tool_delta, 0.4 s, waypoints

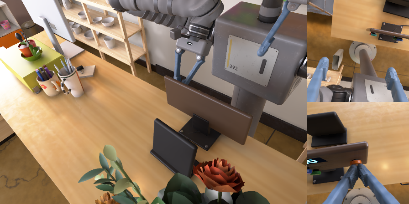R 21 487 523, -38 82 -42, -74 0 67, 0. L 262 303 375, 0 100 0, -75 -1 66, 124. Camera 1689, -10 72 69, 99 13 0

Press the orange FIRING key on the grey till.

R508500506 L500500500500500500500
